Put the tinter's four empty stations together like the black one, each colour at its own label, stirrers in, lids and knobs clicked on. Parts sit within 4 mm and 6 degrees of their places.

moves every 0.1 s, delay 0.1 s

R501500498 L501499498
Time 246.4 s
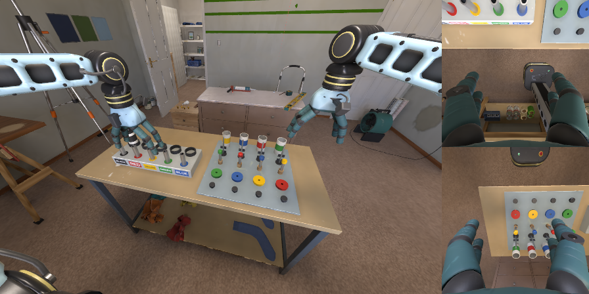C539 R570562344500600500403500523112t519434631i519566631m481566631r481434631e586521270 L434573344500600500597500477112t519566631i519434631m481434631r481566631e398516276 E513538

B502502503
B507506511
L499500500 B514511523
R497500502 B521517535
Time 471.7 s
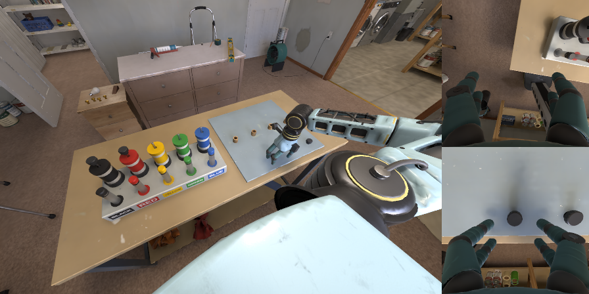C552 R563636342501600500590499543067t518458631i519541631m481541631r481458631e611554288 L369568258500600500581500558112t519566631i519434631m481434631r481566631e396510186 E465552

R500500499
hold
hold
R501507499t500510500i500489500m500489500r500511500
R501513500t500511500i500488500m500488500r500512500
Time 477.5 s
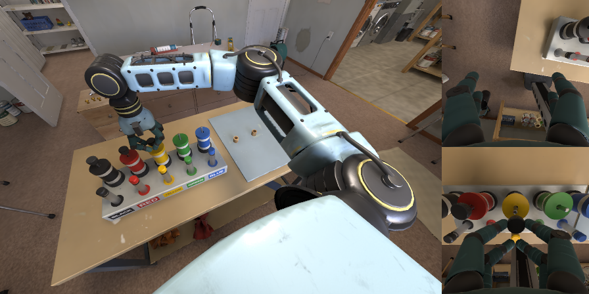C552 R443594325501600500590499543022t518482631i519521631m481508628r481491628e519541331 L370568257500600500581500558112t519566631i519434631m481434631r481566631e397510186 E465552

R499501506
R498501506
R498502505
R499504503
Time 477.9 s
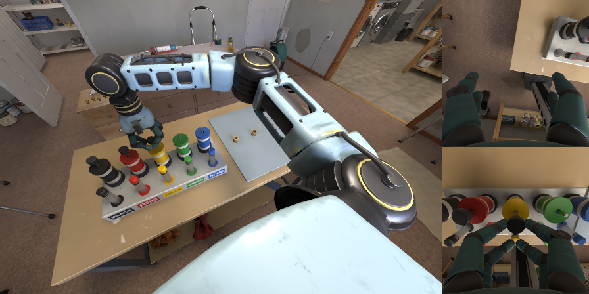C552 R442594327501600500590499543022t518482631i519521631m481508628r481491628e519542331 L370568257500600500581500558112t519566631i519434631m481434631r481566631e397510185 E465552

R501505501
R502506500
R502507500
R502506500
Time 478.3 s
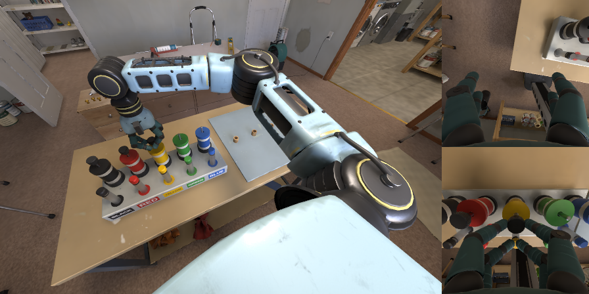C552 R442596328501600500590499543022t518482631i519521631m481508628r481491628e518543331 L370568257500600500581500558112t519566631i519434631m481434631r481566631e397510186 E465552

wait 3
Rt500506498i500489497
R501501500t500502499i500496499
R501500500t500499500i500501500m500501500r500499500
Rt500497500i500503500m500503500r500497500
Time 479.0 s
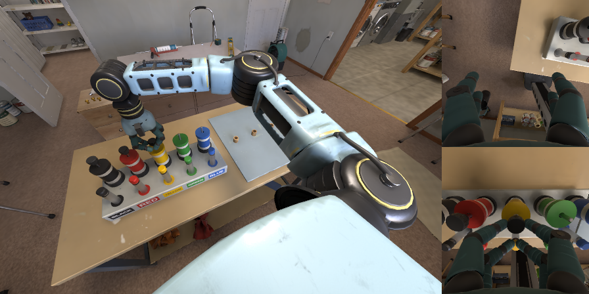C552 R442598328501600501590499543023t518481631i519521631m481508628r481491628e518543331 L370568257500600500581500558112t519566631i519434631m481434631r481566631e397510186 E465552

R502499499t500495500i500505500m500505500r500495500
R502497499t500493500i500507500m500512502r500489502
R502490500t500496500i500503500m500512503r500488503e499494499
R502483500i500499500m500510503e498490498
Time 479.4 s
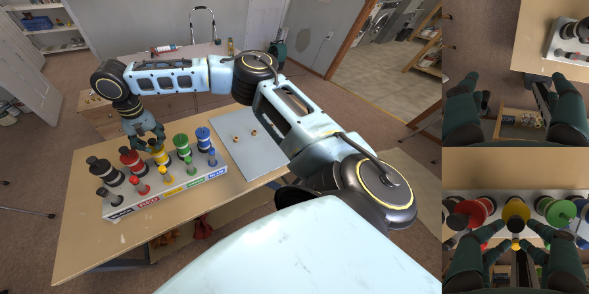C552 R442597328501600500590499543036t518475631i519527631m481516629r481484629e518543331 L370568257500600500581500558112t519566631i519434631m481434631r481566631e397510185 E465552

R501485500m500506502r500494502
Rm500504501r500496501
hold
R502499500
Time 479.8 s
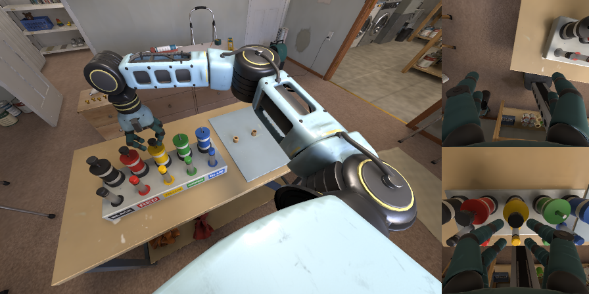C552 R442594328501600501590499543035t518474631i519525631m481523631r481477631e518541331 L370568257500600500581500558112t519566631i519434631m481434631r481566631e397510186 E465552

hold
Rm500501500
R502498499t500506500i500494500m500495500r500505500
R504497499
Rt500506500i500494500m500495500r500505500
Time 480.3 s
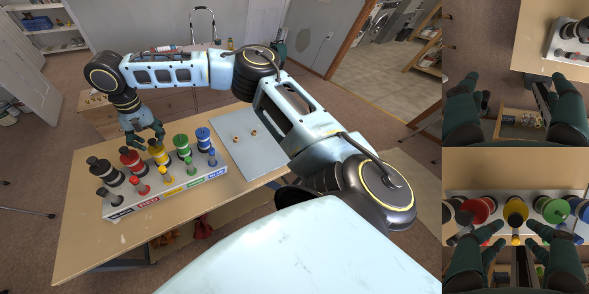C552 R442593328501600500590499543032t518476631i519524631m481524631r481476631e518541331 L370568257500600500581500558112t519566631i519434631m481434631r481566631e397510185 E465552

Rt500506500i500494500m500495500r500505500
Rt500506500i500494500m500495500r500505500
Rt500506500i500494500m500495500r500505500
Rt500506500i500494500m500495500r500505500
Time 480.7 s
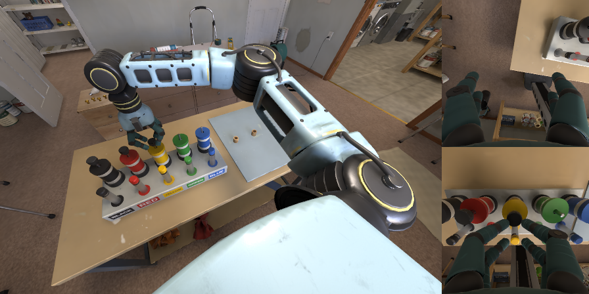C552 R442593328501600500590499543016t518484632i519516631m481517631r481483631e519541331 L370568257500600500581500558112t519566631i519434631m481434631r481566631e397510186 E465552

Rt500506500i500494500m500495500r500505500
R502501500t500506500i500494500m500495500r500505500
R502503500t500506500i500494500m500495500r500505500
R502505500i500495500m500495500r500505500
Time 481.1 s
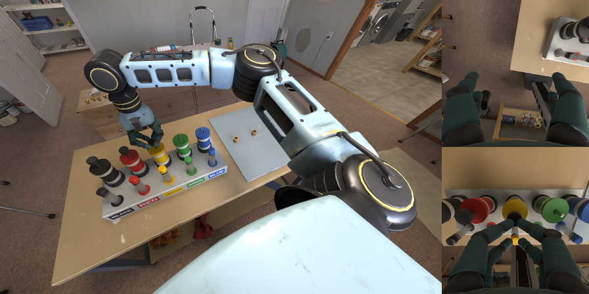C552 R442593328501600500590499543002t518491632i519509631m481512631r481488631e519541331 L370568257500600500581500558112t519566631i519434631m481434631r481566631e397510186 E465552

R502506500m500495500r500505500
R502507500t500503498i500496498m500498499r500502499
R502509499t500507496i500489495m500492496r500508496
R502511500t500513493i500481490m500484491r500516491
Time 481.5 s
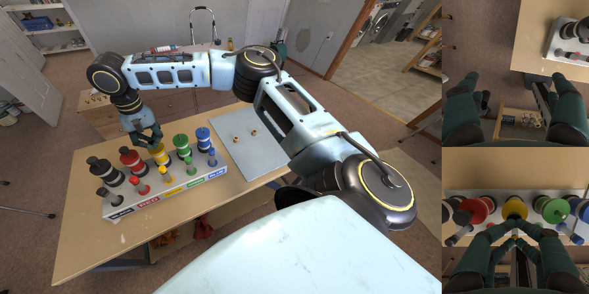C552 R442594328500600501590499543000t518494632i519507632m481507631r481493631e519541331 L370568257500600500581500558112t519566631i519434631m481434631r481566631e397510186 E465552

R501512500t500516492i500475487m500479488r500521488
R501514500i500476487
R501515500
R500500501500500500500
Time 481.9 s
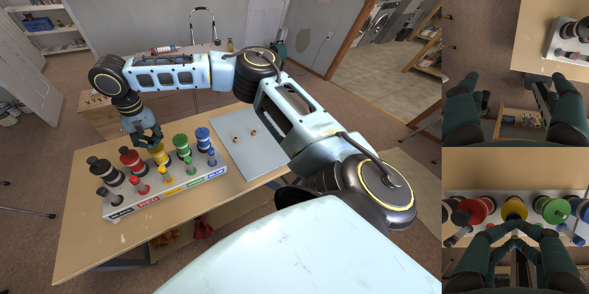C552 R442595328500600502590499543000t518496630i519506631m481505630r481495630e518542332 L369568258500600500581500558112t519566631i519434631m481434631r481566631e396510187 E465552

R500500501499500499500
hold
hold
hold
